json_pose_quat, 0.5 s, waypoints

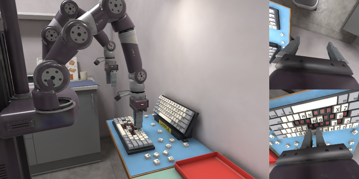R 385 -182 46, 0 0 -100, 12 99 0, 17. L 382 178 177, 0 0 -100, 0 100 0, 94. Base. Camera 67 -816 369, 42 88 -22, 90 -44 -2
{"right": {"position": [0.385, -0.182, 0.046], "rotation": [0.001, -0.062, -0.998, 0.001], "gripper": 0.017}, "left": {"position": [0.382, 0.178, 0.177], "rotation": [0.001, 0.000, -1.000, 0.000], "gripper": 0.094}, "base": [0.000, 0.000, 0.000]}

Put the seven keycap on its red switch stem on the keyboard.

{"right": {"position": [0.385, -0.181, 0.043], "rotation": [0.001, -0.066, -0.998, 0.001], "gripper": 0.032}}
